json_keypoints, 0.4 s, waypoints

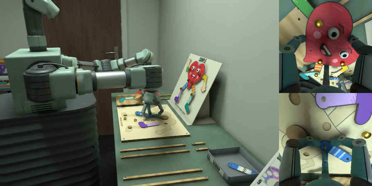R 531 28 1, -1 0 -100, -79 61 1, 29, tips 0 -22 130, 21 11 131, -20 10 131. L 611 290 58, 0 0 -100, 98 -21 0, 119, tips 0 71 147, 58 -29 148, -59 -30 147. Base. Camera 118 -885 477, 33 89 -32, 94 -35 0
{"right": {"points": [531.7, 27.9, 120.8, 549.9, 13.2, 0.6, 511.5, 43.1, 1.0], "thumb": [0.0, -21.6, 130.4], "index": [20.8, 10.9, 131.2], "middle": [-19.6, 9.6, 131.4]}, "left": {"points": [610.6, 289.4, 178.4, 678.7, 275.2, 58.5, 543.0, 304.2, 58.3], "thumb": [0.0, 71.1, 147.4], "index": [58.2, -29.0, 147.7], "middle": [-59.0, -29.6, 147.0]}, "base": [0.0, 0.0, 0.000]}

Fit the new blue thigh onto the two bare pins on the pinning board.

{"right": {"points": [531.7, 28.2, 119.9, 552.2, 11.9, -0.3, 509.4, 45.2, 0.1], "thumb": [0.0, -25.0, 130.3], "index": [23.6, 12.1, 131.0], "middle": [-22.6, 11.3, 131.6]}, "left": {"points": [610.9, 289.3, 178.8, 671.5, 276.5, 58.9, 550.5, 302.4, 58.7], "thumb": [1.0, 54.2, 149.4], "index": [43.2, -15.2, 147.9], "middle": [-47.1, -20.5, 147.8]}}
